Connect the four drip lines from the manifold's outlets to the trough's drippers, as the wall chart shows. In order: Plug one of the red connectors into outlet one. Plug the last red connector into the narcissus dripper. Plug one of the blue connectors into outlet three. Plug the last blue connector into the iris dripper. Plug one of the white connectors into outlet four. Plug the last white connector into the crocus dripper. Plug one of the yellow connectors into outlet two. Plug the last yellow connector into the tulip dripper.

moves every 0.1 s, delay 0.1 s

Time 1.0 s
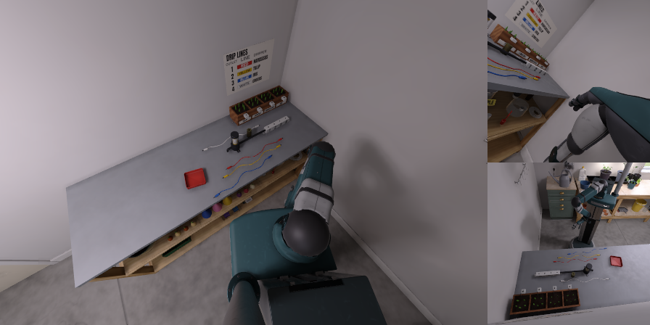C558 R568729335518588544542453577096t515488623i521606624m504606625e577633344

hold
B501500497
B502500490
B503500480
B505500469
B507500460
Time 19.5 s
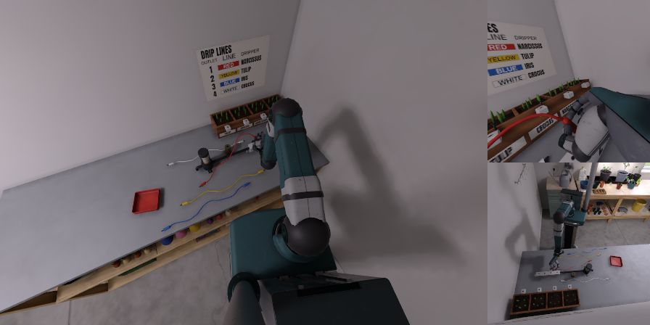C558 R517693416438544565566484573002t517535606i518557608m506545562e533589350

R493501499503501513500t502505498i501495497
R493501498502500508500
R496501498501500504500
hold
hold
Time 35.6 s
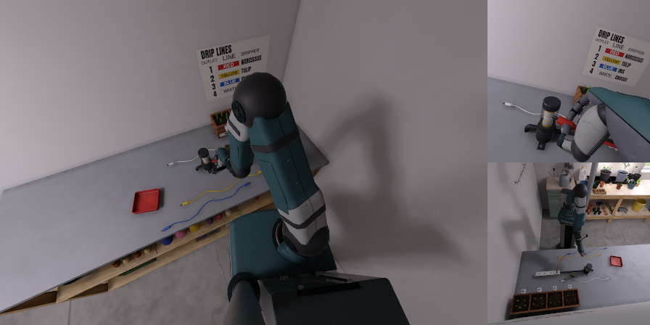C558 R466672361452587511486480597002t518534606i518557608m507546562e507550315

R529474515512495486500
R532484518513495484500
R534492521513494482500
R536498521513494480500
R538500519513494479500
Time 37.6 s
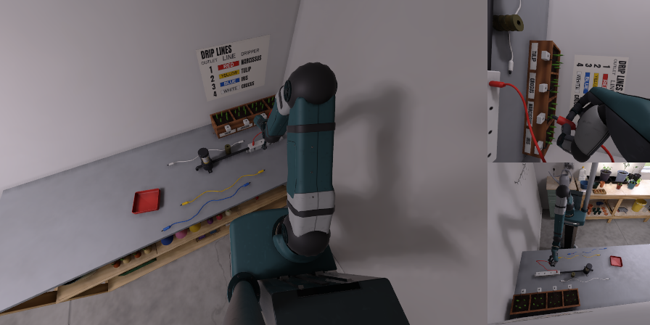C558 R530663421545562564425486565002t518534606i518557608m507546562e534552328

R504501555501500497500
R505501553501500497500
R505501551501500497500
R504502549501500497500
R503507543501500497500
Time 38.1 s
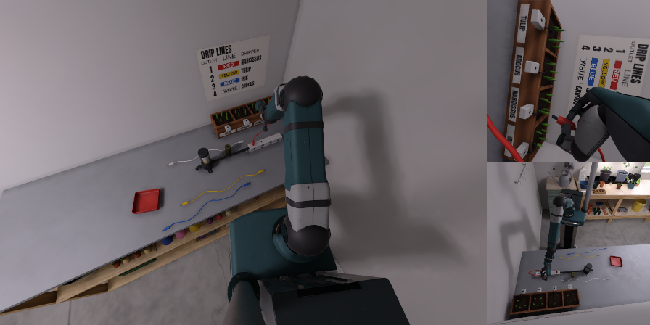C558 R534664451549559565425491565002t518534606i518557608m507546562e535566339

R503514537501500498500
R501520529501500499500
R500523521
R499521512501500500500
R498517505
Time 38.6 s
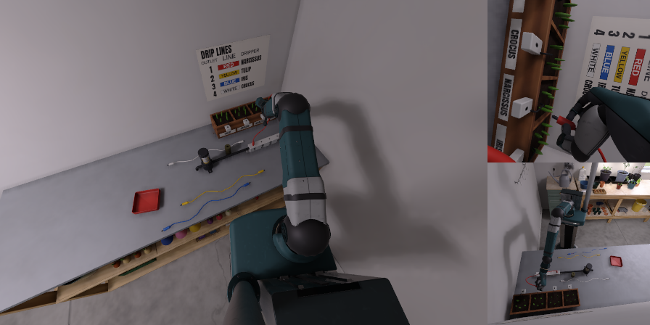C558 R536673467551556565425493565002t518534606i518557608m507546562e536583349

R498509502
R498503500
hold
hold
hold
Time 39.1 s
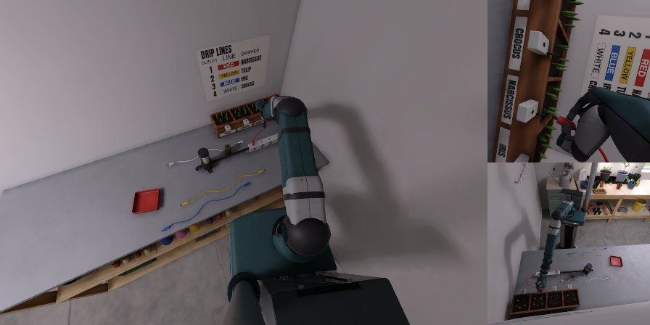C558 R535677468551556566425492565002t518534606i518557608m507546562e536588350

hold
hold
R499499500
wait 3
R500507500500498496500
R499514499501496492500
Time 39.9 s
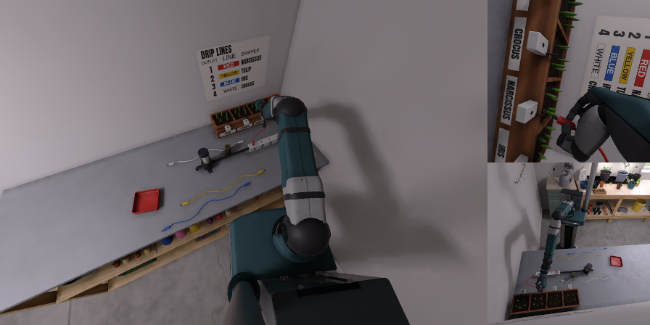C558 R535677468551556566424492565002t518534606i518557608m507546562e536588350

R499518499501495491500
R500519500500496491500
R500515500500497494500
R500511499
R500508499
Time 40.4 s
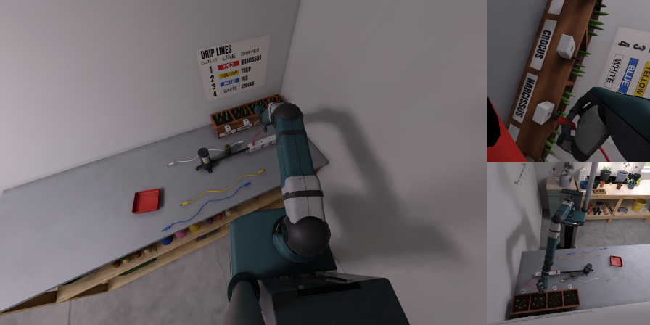C558 R535685468553548570420503559002t518534606i518557608m507546562e535595352

R500506500
R500503501
R500503500
hold
R500502499
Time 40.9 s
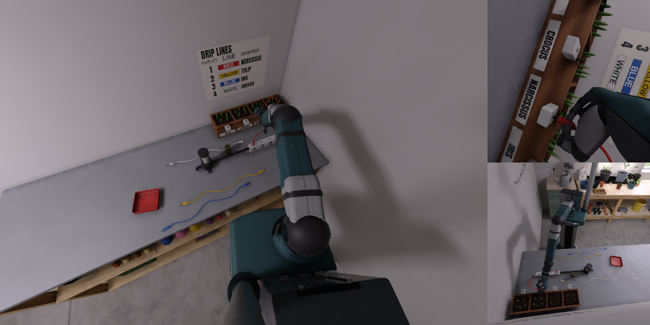C558 R535688468553548570420503559002t518534606i518557608m507546562e535597353

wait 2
R500503499501501501500t501517491i504483488
R500505498502501502500t502520488i505480485
R500508498501501502500t502521488i505479485
R501511498
R501511498
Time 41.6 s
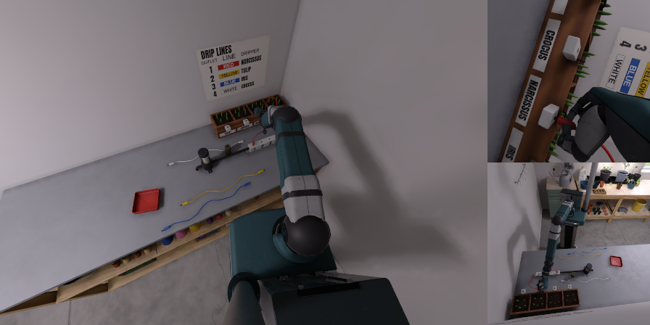C558 R535689468553547570420500560002t518534606i518557608m507546562e535598353

R501513497
R501516497
R501517497
R501513498
R501511498
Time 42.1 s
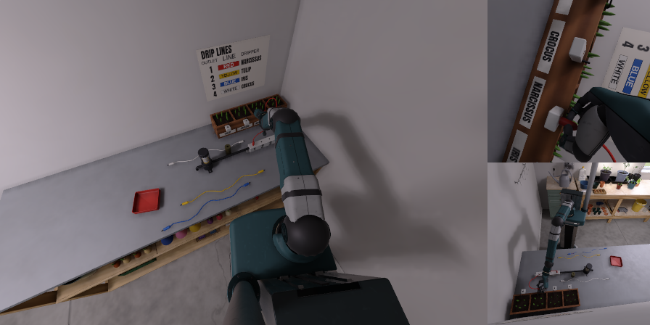C558 R535691468553547571420499560002t515535606i518557609m507546562e535601354

R500506499
R500500499
R500499499
hold
hold
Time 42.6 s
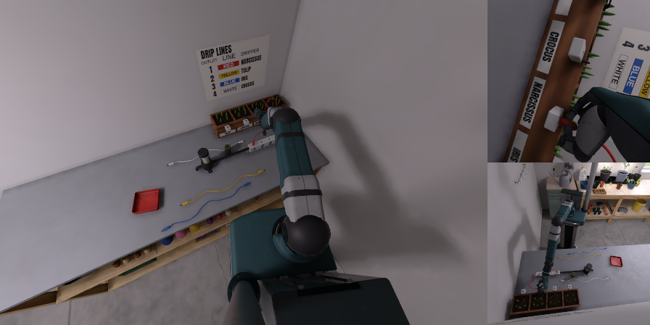C558 R535691468553548570420500560002t515535606i518557609m507546562e535600353

R499500499t502511494i502488493
Rt499500500i500499500
Rt500498500i500502500
Rt500496500i500504500
Rt500490500i499511499m500499503
R502500501t501490500i499510498m500498507
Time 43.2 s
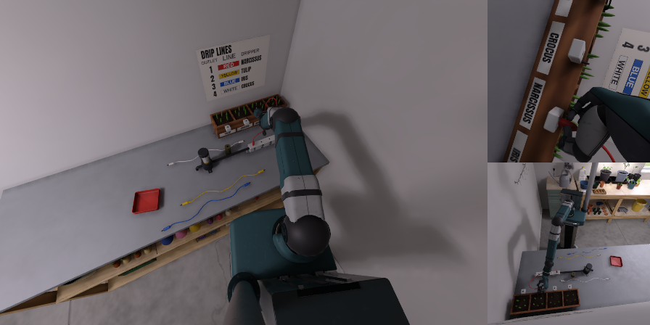C558 R535691468553548570420500560006t515532606i518560609m507545562e535600353

Rt502496500i499506499m500498507
Rt502501500i500501499m500499507
Rm500500505
Rm500500504
R498499497
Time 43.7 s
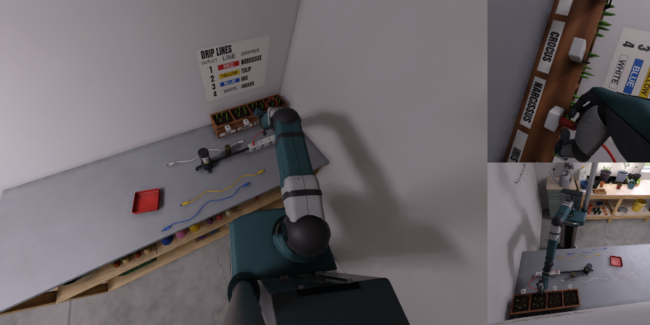C558 R535691468553548570420500560014t517526607i517568608m507543572e535600353

R494497492500499500500
R492494486
R492491480500499500500
R494488474500499500500
R498486469
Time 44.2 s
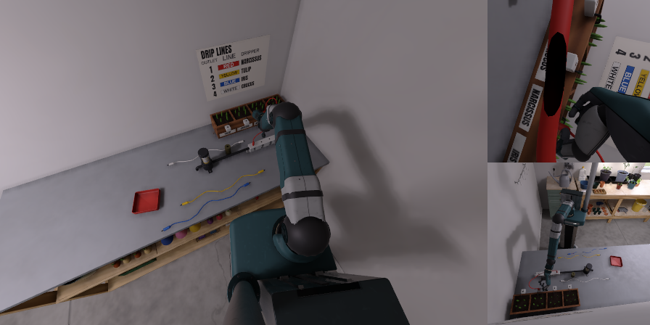C558 R532688460551548571419500559014t517526607i517568608m506543574e534593352

R501483465
R502480461
R504479458500500500500
R505478456
R504477454499500500500
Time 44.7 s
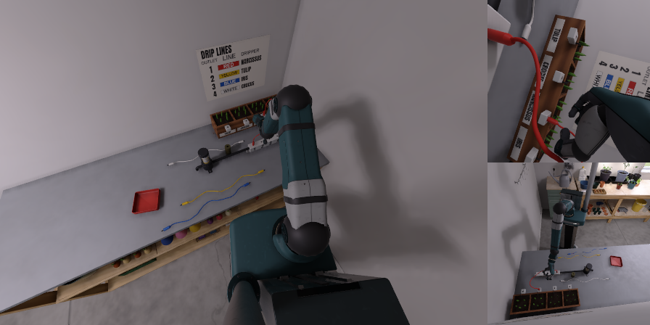C558 R532678439551548572419499558014t517526607i517568608m506543574e533574345

R503478452
R500483452498500501500
R494490453496500504500
R486500455494500507500
R479510457491500509500t500499500
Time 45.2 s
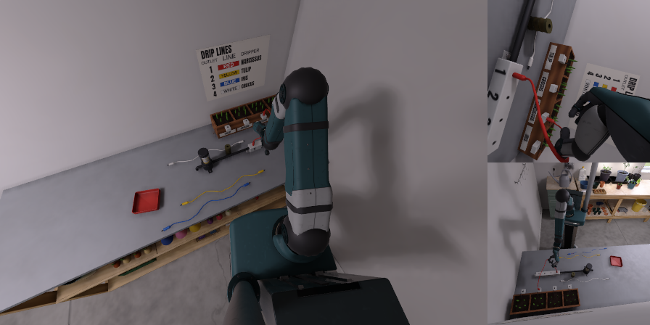C558 R529669413548553570418498557013t517528606i517568608m506543574e533557332

R476517457489500510500
R474521457488501511500
R473523457487501511500
R475524456486502511500
R477524455486503510500
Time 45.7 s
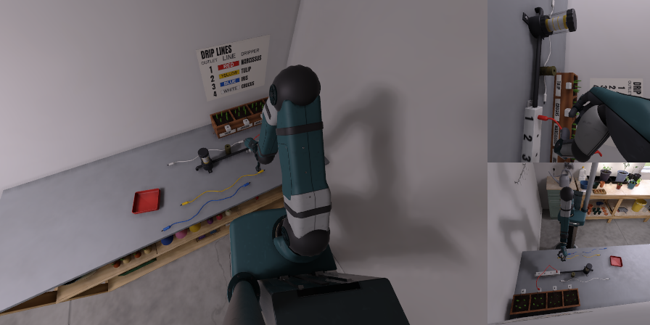C558 R516680388536575556420494559014t517527606i517568608m506543574e527553328

R479525454486503509500
R482525453485504509500
R484526452485504508500
R487524455486504507500
R490521460488504506500
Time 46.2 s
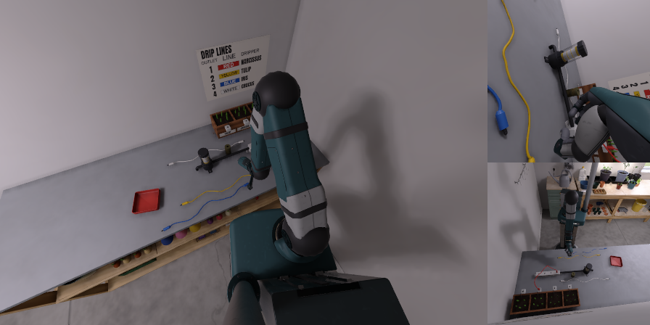C558 R506695362525592531425498566014t517527606i517568608m506543574e518557329

R492517468490504504500
R495512478493503503500
R497506488496501501500
R498502495
R499501499
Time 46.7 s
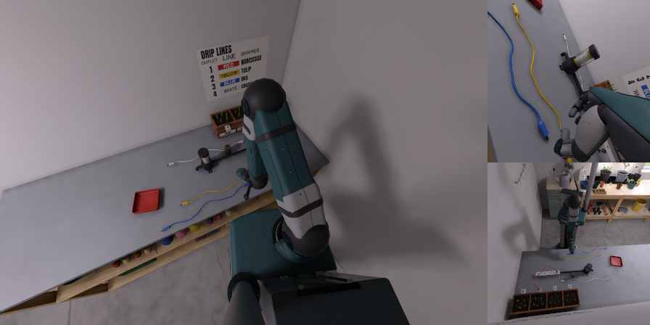C558 R503702349521596517428504570014t517527606i517568608m506543574e512561330

hold
hold
R500509499501501501500t500499500
R500519499501501502500
R500525499502501502500
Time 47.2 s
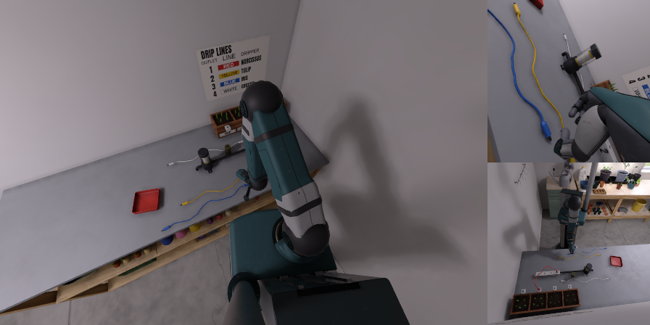C558 R503705348521596517429503570014t517526606i517568608m506543574e511564332

R500527498502501502500
R500525499
R501522500501501501500
R501517500
R501512500
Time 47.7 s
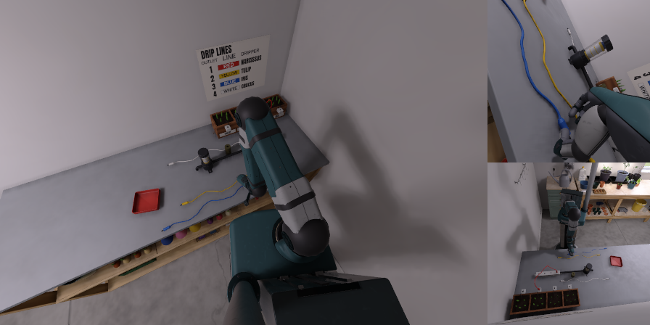C558 R503718348518596519430499571015t517526606i517568608m506543574e507580340

R501508500
R501505501
hold
Ri500501501
hold
Ri499501501
Rt500505500i500496501
hold
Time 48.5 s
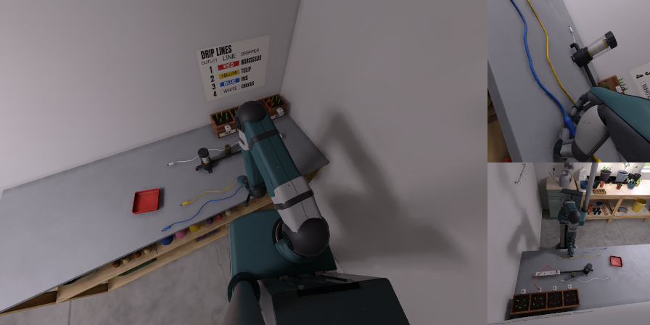C558 R503721348518596520430499571015t517526606i517567607m507543574e506585342

Ri500495500
Ri500495500
Rt500502500i500495500
Ri500496500
Rt500503500i500496501
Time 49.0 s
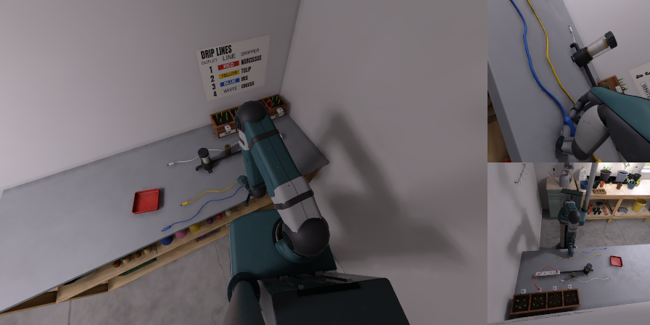C558 R503721348518596520430499572006t517531606i518560607m507543574e506585342

Rt500503500i500498501
Rt501502499i501497499m500500499
Rt501506496i501493496m500500497
Rt501510494i502490494
Rt501510495m500500497
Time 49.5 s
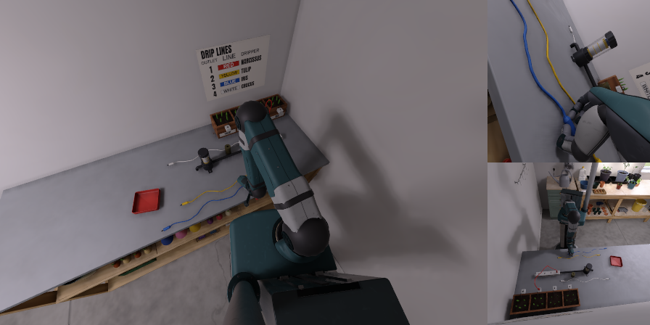C558 R503721348518596520430499572002t518533606i518558607m507543572e506585342

Rt501508497i501493497m500500497
Rt501504499i501496499m500500497
R500501500m500500497
R500499500t501506498i501494498m500500497
R500492501500501500500t501507497i501492497m500500497
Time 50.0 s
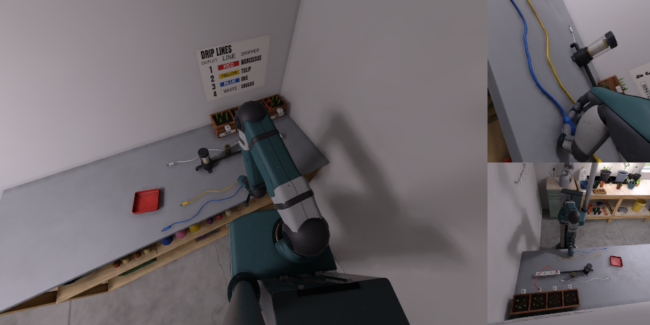C558 R503721348518596520430499571002t518534606i519558607m507543568e506585342

R500483502500502501500t501506497i501493497m500500497
R501478507501504503500t501504498i501495498m500500497
R502478512501507505500m500501498
R504481520501512508500
R505485527502516511500m500502499
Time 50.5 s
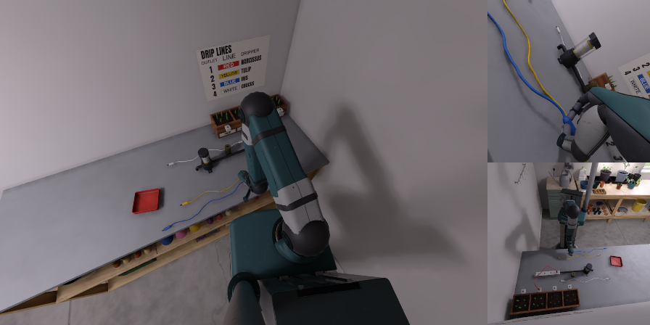C558 R504712352514597519437494577002t518534606i519558608m507544563e509576339

R507489532503519514500
R509490535503520515500
R511491536503520516500
R513491537504520516500
R515491536505519516500t500505497i501495497
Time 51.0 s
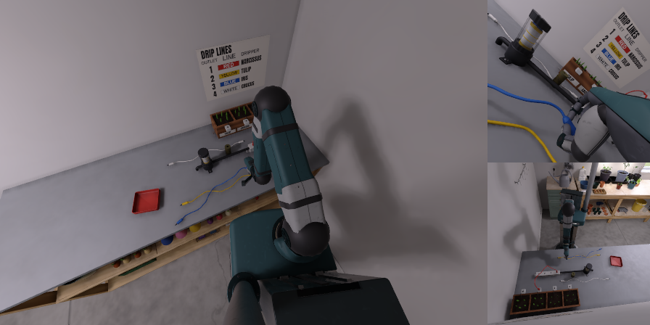C558 R507706371494597522473478594003t518534606i519558608m507545562e519573341

R516492535505519517500t500504498
R517493533505518518500t500506497i501494497
R518493531506517518500t501507496i501493496
R519494528506517518500t501508496i501492496
R520496526506516519500t501507497i501493497
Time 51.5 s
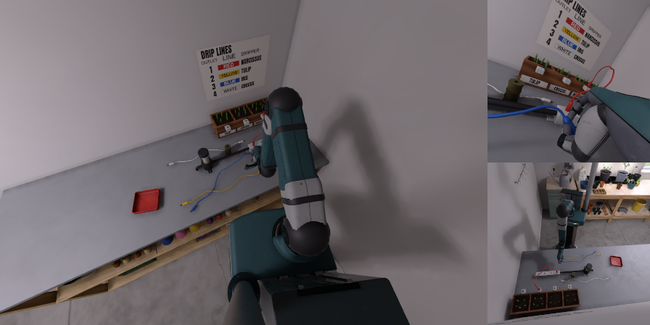C558 R515701389472589536515467593003t517534606i519558607m507545562e528576345

R521497524507516519500t501508496i501492496
R521497524508515520500t502509496i502491495
R521497524508514520500t502510495i502490494
R521497525508513520500t502509496i502491495
R522496527509512521500t502510495i502490494
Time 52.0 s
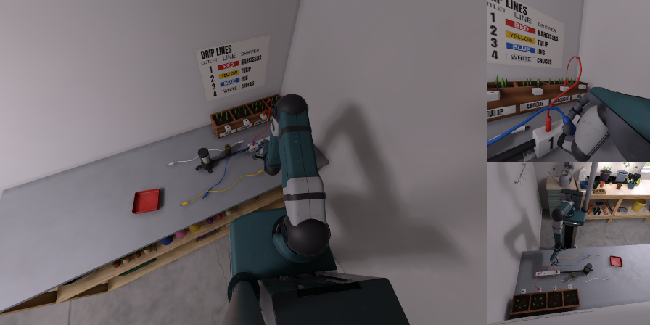C558 R524698404454568557553469579002t517534606i518557607m507545562e535584349

R523496529509512521500t502509495i502491495
R524495531510511522500t501508496i501492496
R524495532510510521500t501509496i501491495
R523495530509508519500t502510495i502490494
R520496526508506516500t502511495
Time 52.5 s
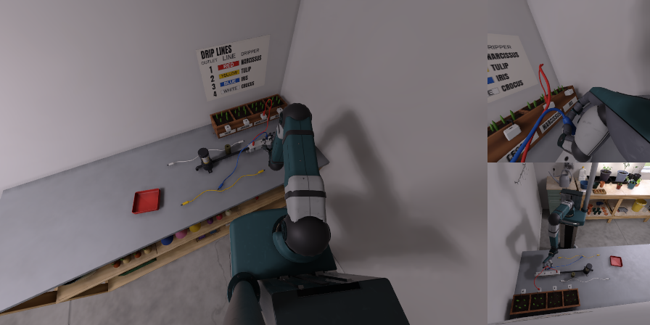C558 R536695422446536576577484562002t517534606i518557607m507545562e542595352

R515497518506504512500
R510498511503503508500t502509496i501491495
R506498505t502508496
Rt502504498i500495497
R501500500
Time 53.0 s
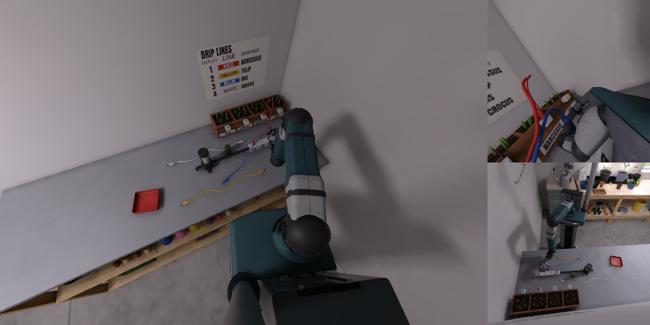C558 R541693429446521581582493557002t517534606i519557607m507545562e545600353

R501500500501500500500t501504498i501496498
R500500500
R500500500500500500500
R500501500
R500506500499500499500
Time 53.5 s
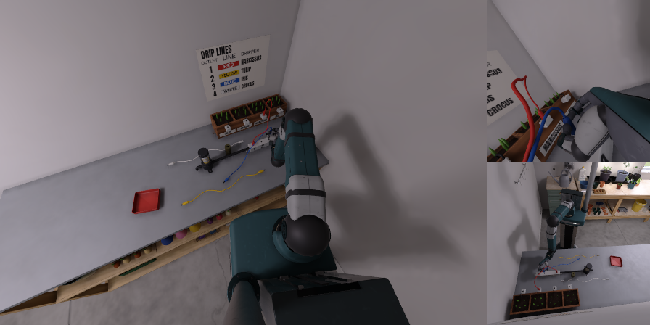C558 R541693429446520582582492556003t518534606i519558607m507545562e546601353

R501512499498500499500
R501516499497500499500
R501518499497500498500
R500515499
R500511499
